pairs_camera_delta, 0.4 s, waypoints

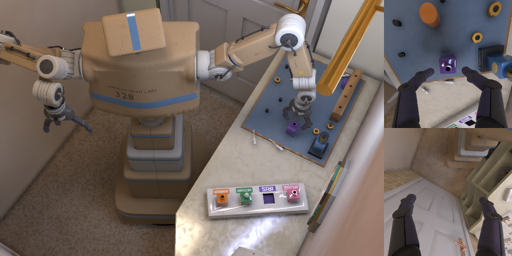R -416 5 1552, 2 47 88, 100 1 -3, 126, tips 0 -74 146, 0 74 147. L 416 -22 1861, 2 47 88, 78 54 -31, 56, tips 0 36 146, 0 -36 147. Base. Camera 2571, -2 -47 -88

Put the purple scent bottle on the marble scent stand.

R: position x=+1 y=+0 z=+0 rotation rx=-0.1 ry=+0.0 rz=+0.0 index index_x=+0 index_y=+0 index_z=+0 | L: position x=+2 y=+16 z=+31 rotation rx=+0.4 ry=+0.3 rz=+0.3 grip=-15 thumb thumb_x=+0 thumb_y=-8 thumb_z=+0 index index_x=+0 index_y=+8 index_z=+0 | base forward=+0 left=+0 turn_left=+0.0
